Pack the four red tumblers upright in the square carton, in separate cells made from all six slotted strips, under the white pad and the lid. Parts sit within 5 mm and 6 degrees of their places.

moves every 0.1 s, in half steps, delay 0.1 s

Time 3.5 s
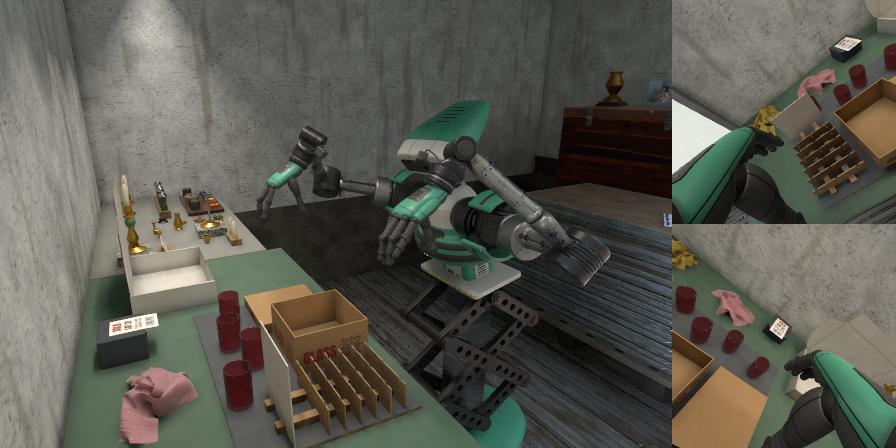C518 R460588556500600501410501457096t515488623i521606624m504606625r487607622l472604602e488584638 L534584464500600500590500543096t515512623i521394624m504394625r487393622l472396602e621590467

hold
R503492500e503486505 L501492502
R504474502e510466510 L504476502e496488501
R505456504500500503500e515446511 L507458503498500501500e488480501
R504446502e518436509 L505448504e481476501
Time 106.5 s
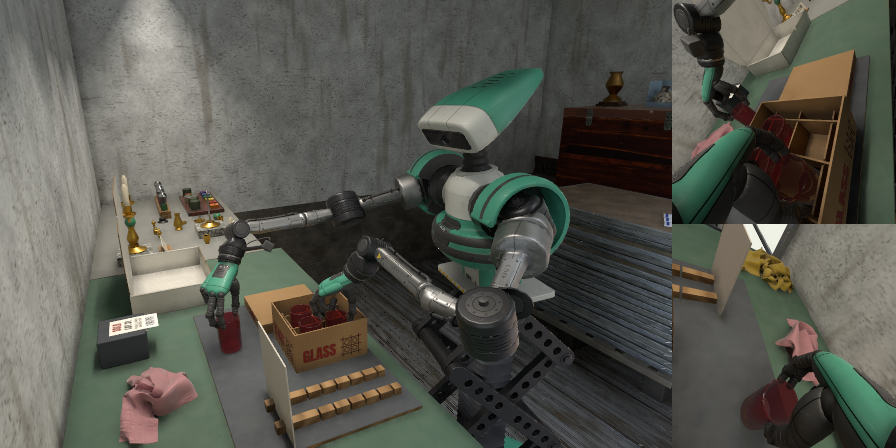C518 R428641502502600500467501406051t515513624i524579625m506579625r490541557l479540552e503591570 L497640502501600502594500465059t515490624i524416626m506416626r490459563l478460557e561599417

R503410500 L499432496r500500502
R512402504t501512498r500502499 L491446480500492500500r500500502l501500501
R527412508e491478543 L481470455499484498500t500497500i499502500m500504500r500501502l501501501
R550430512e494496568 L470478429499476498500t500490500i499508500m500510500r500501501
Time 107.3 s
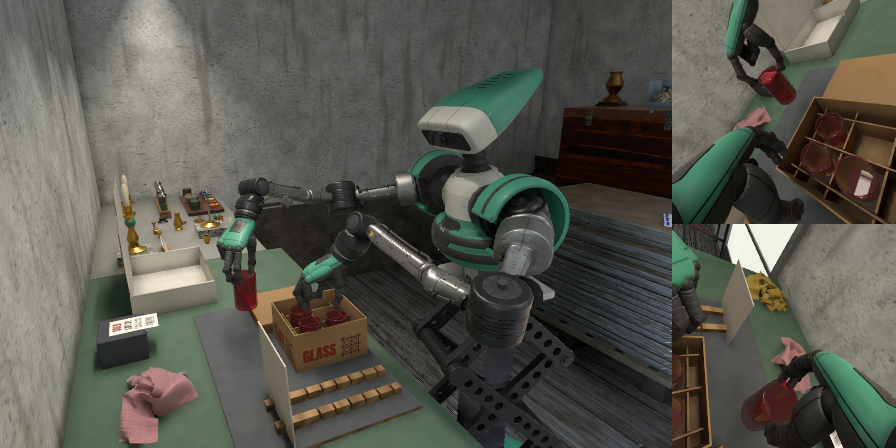C518 R440614505501600500466501406051t515514624i524580626m506580625r490543556l478541551e501587590 L489623485501600502599499485053t515487625i524418626m506420626r490460566l479461559e564589412

R602486527 L459470402499464498500t500491500i500512500m500506500
R599496526 L459472402497466500500t500492500i500507500m500505500
R599502526 L457470403497466500500t500496500i500504500
R600508525 L457470403497466500500t500500499i500502499m500502499
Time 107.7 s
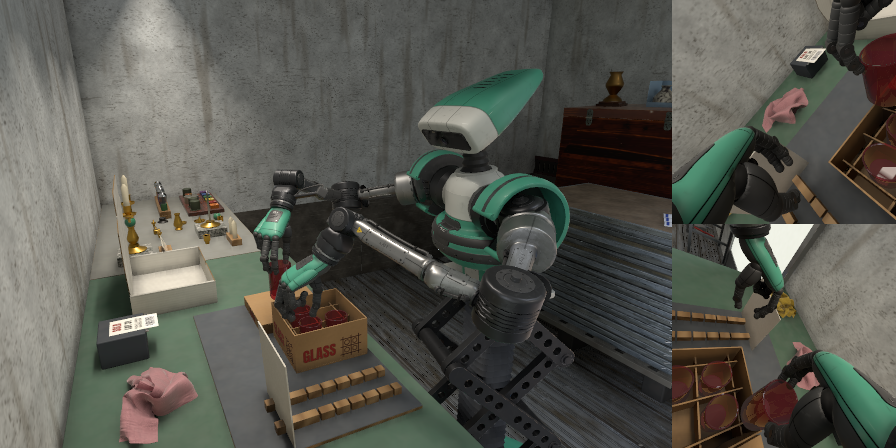C518 R465610511500600500466500406051t515514624i524580626m506579625r490543556l478541551e505591606 L478617462503600502599497514027t515475625i524433626m506433626r490460566l479461559e566586410

R599512523e524506552 L459472407499466498500t500498500e488482504
R583512520 L465476422499472498500e488482504
R562508515 L474482442497478500500t500498500
R533506509 L485492469498488501500
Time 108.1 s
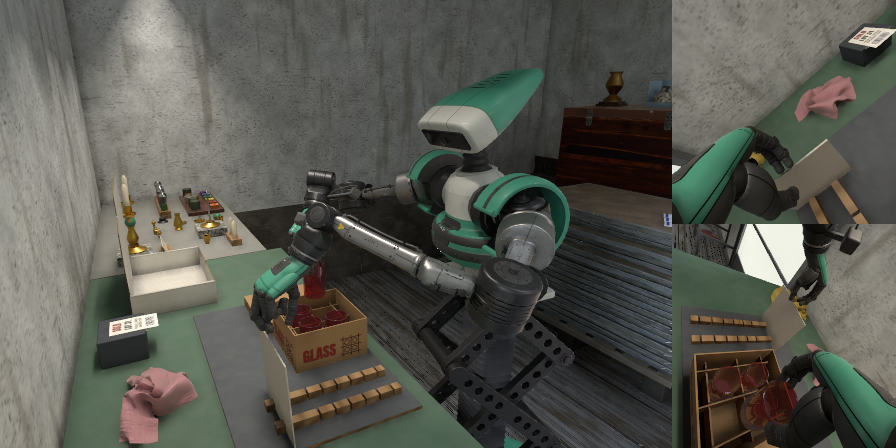C518 R485612516501600500466500406051t515514624i524580626m506579625r490543556l478541551e510592617 L469611442504600502593496537022t515472625i524435625m506435625r490460566l479461559e564583411

hold
R502498499
hold
hold
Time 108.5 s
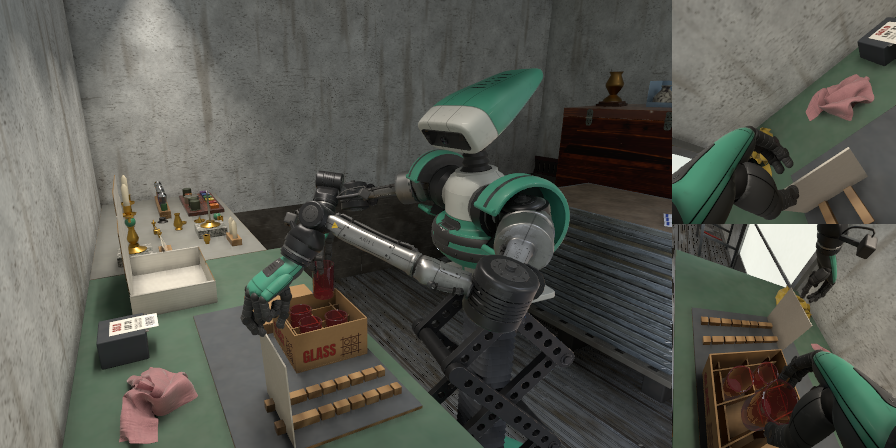C518 R489613518501600500466500406051t515513624i524580626m506579625r490543556l478541551e511593618 L467610438503600502591496542022t515471624i524435625m506435625r490460566l479461559e563582411

hold
R501510502 L501522502499500498500
R501524502 L501544502500500497500
R503540500 L500548503
